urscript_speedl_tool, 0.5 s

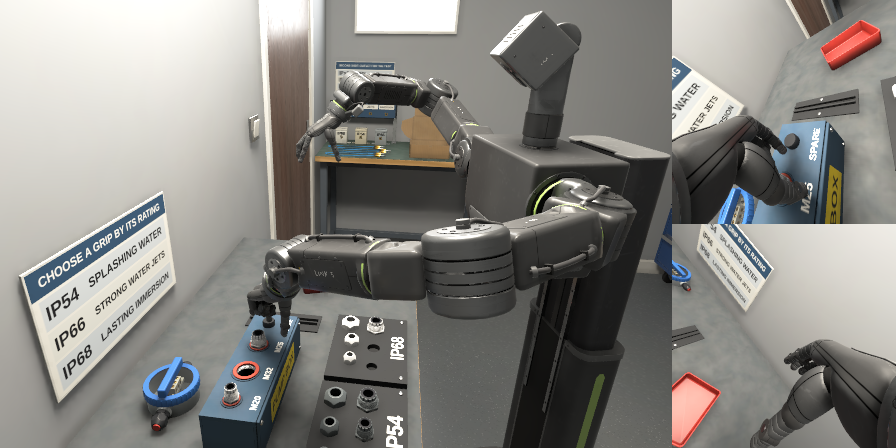R -41 275 1136, 0 100 0, -99 0 -10, 81, tips 13 -10 103, 18 89 104, 3 90 105, -11 90 102, -24 88 86. L -109 488 698, 0 100 0, 58 0 -82, 27, tips 14 -12 105, 12 -67 106, 6 -36 60, -8 -34 53, -18 -33 48. Base. Camera 590, 0 38 93, 100 -1 0

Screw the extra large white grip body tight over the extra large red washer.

speedl(in_tool([0.000, -0.001, 0.000, 0.00, 0.00, 0.00]), a=5) # right
rq_move(0) # right
set_thumb([0.000, 0.000, 0.000]) # right
set_index([0.000, 0.000, 0.000]) # right
set_middle([0.000, 0.000, 0.000]) # right
set_ring([0.000, 0.000, 0.000]) # right
set_little([0.000, 0.000, 0.000]) # right
speedl(in_tool([0.235, 0.017, 0.031, 0.00, 0.01, -0.14]), a=5) # left
rq_move(168) # left
set_thumb([0.000, 0.000, 0.000]) # left
set_index([0.000, 0.000, 0.000]) # left
set_middle([0.000, 0.001, 0.002]) # left
set_ring([0.000, 0.001, 0.002]) # left
set_little([-0.002, -0.001, -0.001]) # left
set_base([0.000, 0.000, 0.000])
